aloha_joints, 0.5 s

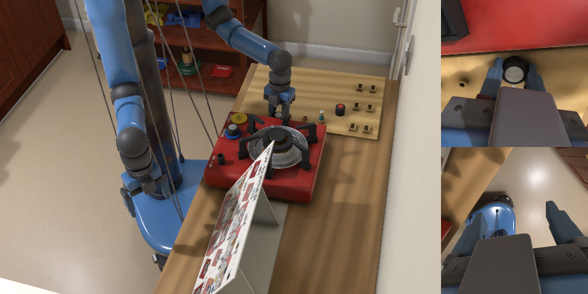R joints 40 11 103 0 -111 -20, 402 -487 146, 4 -3 -100, -34 -94 2, 94. L joints -16 4 91 4 -93 -69, 447 97 26, 1 -7 -100, -100 -8 0, 36. Torso joints 838. Base. Camera 1166 -1031 1259, -46 52 -71, 80 60 -8
[-0.274, 0.062, 1.584, 0.066, -1.618, -1.211, 0.39, 0.699, 0.190, 1.804, -0.002, -1.942, -0.354, 1.00, 0.838, 0.000, 0.000, 0.000]

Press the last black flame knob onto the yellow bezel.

[-0.295, 0.065, 1.778, 0.065, -1.809, -1.133, 0.28, 0.700, 0.190, 1.804, -0.001, -1.942, -0.354, 1.00, 0.838, 0.000, 0.000, 0.000]
